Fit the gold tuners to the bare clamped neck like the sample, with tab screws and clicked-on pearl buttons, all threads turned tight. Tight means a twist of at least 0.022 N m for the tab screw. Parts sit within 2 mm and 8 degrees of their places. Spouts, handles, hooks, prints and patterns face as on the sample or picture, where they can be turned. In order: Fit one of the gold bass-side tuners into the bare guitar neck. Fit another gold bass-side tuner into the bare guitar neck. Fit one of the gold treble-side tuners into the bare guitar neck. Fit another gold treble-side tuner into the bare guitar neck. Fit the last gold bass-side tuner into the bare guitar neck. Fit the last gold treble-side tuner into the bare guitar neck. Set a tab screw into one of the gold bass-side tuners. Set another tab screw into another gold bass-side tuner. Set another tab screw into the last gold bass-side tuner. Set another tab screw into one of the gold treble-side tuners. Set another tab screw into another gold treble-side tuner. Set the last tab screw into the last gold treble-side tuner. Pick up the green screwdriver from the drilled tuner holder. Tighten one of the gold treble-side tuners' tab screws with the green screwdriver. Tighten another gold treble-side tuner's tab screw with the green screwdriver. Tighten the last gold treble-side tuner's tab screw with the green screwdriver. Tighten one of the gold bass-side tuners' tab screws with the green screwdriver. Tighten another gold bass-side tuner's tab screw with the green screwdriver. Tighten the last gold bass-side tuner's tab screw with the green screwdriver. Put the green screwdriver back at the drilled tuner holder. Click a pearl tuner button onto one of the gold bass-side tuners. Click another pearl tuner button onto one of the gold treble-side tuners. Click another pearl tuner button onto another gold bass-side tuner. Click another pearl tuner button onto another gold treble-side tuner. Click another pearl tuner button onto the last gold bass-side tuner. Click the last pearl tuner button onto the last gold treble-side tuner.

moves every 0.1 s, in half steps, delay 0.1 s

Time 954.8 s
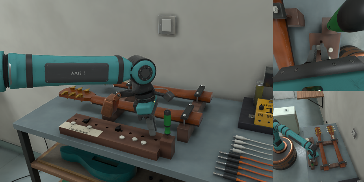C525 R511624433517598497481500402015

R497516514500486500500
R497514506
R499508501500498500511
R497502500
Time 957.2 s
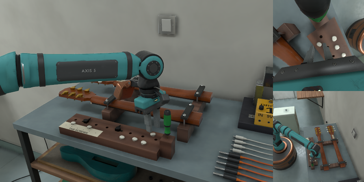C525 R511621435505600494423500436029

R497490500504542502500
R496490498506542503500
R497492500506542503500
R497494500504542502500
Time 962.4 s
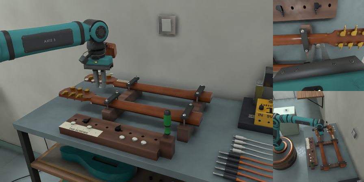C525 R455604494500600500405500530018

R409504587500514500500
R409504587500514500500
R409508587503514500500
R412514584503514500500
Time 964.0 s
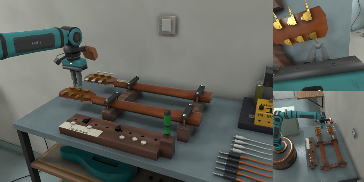C525 R426614523501600500411501545018

R493496490
R493498487
hold
hold
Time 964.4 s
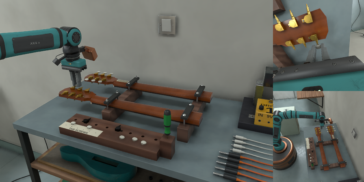C525 R425614521501600500411501545018

hold
hold
R496496496500492500500
R495498494500484500500
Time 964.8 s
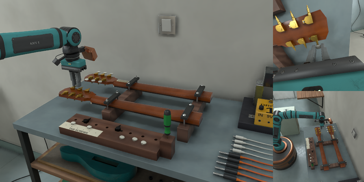C525 R425614521500600500410501544018

R492498491
R493498490
R493498490500506500500
R495498488499514501500
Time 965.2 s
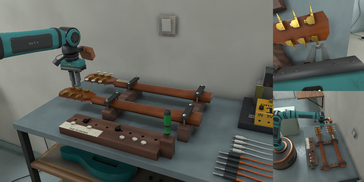C525 R425614521501600501409501540018

R495498488499520501500
R495498488497522503500
R493498490
R493498490496508501500
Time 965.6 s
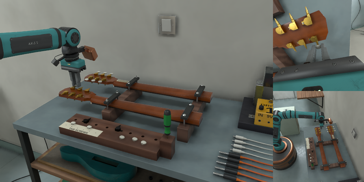C525 R425614521501600501414500550018

hold
hold
R495498494497494503500
R496498498497488503500
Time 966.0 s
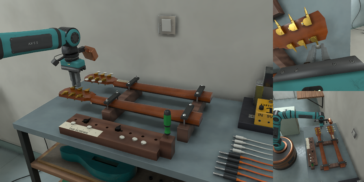C525 R425614521501600501413500550018

R497498500497488503500
R499498501
hold
hold
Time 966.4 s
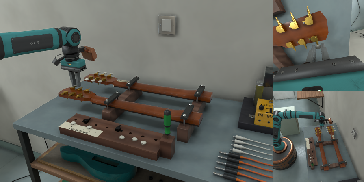C525 R425614521500600500411500545018

hold
R499498499
R497498497501500499510
R497498497501500499508
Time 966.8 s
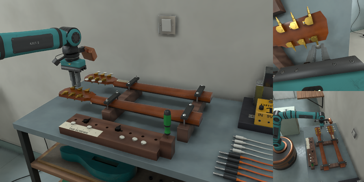C525 R425614521500600500411500545020

hold
hold
R499494499
R499482496500506500500
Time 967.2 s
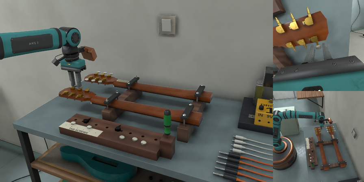C525 R425614521500600500411500545026

R499468493500512500500
R499464484500524500500
R501468475500534500500
R503476468500542500500
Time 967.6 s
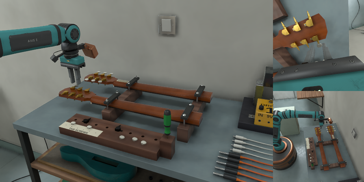C525 R425609518500600500418500557026

R503482465500544500500
R503488465500544500500
R503492465499542499500
R503494465499542499500
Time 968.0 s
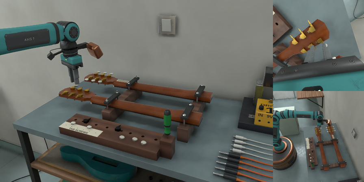C525 R426607512500600500437500578026

R503494465500542500500
R501494463500544500500
R501494463500544500503
R503498465500544500500
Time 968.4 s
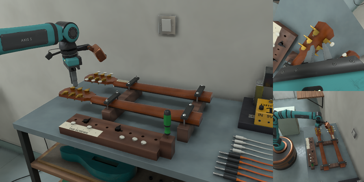C525 R427606505500600500461500592029

R503498465500542500500
R503498465500542500500
R501498463499542499500
R503500465499544499500
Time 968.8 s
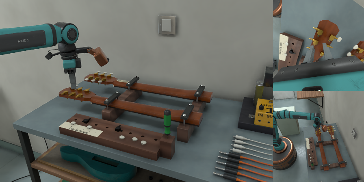C525 R428607499500600500488500599029

R503500465500544500500
R503498465500544500500
R501498463500542500500
R503500465499542501500
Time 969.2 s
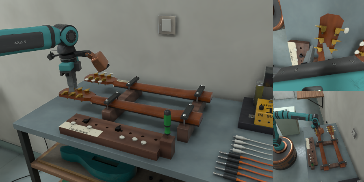C525 R429607493500600500516500599029

R503500465499542501500
R503500465499544499500
R501498463499544499500
R501498463500544500500
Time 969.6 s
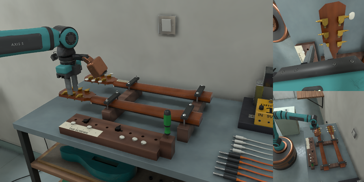C525 R429607486500600500543500590029

R503500465500542500500
R503500465500542500500
R503498465500542500500
R503500465500544500500
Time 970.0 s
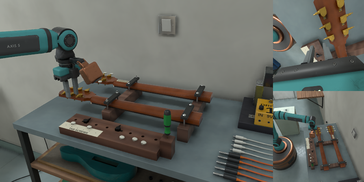C525 R430608480500600500566500575029

R503502465499544499500
R503504465499544499500
R501502463500542500500
R501504463500542500500
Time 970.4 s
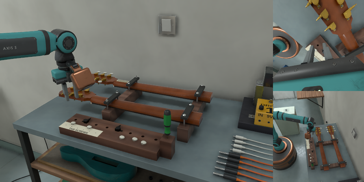C525 R431609474500600500585500553029

R503506465500542500500
R503508465500544500500
R503510465499544501500
R501514466499544501500
